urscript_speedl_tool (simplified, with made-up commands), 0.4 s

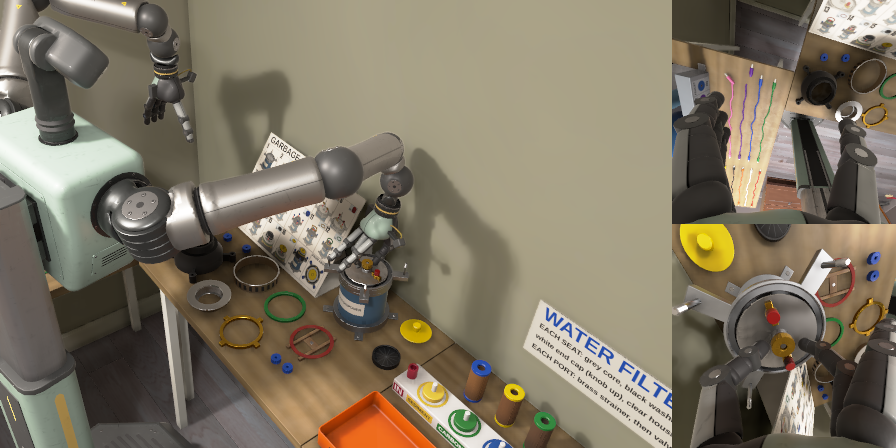R 154 1022 1207, -19 98 -10, -84 -21 -50, 33, tips 0 -27 145, 23 99 132, 0 25 146, -23 98 133. L -378 853 1517, 0 100 -1, 76 0 -65, 126, tips 0 76 145, 23 -74 147, 0 -74 147, -23 -74 147. Base. Camera 1201, 4 60 80, 100 -7 0

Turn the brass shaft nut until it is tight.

right: speedl(in_tool([0.001, 0.000, 0.000, 0.00, 0.14, -0.65]), a=5)
right: rq_move(188)
right: set_thumb([0.000, 0.000, 0.000])
right: set_index([0.000, 0.002, -0.002])
right: set_middle([0.000, 0.000, 0.000])
right: set_ring([0.000, 0.000, 0.000])
left: speedl(in_tool([0.000, 0.000, 0.000, 0.00, 0.00, 0.00]), a=5)
left: rq_move(0)
left: set_thumb([0.000, 0.000, 0.000])
left: set_index([0.000, 0.000, 0.000])
left: set_middle([0.000, 0.000, 0.000])
left: set_ring([0.000, 0.000, 0.000])
set_base([0.000, 0.000, 0.000])
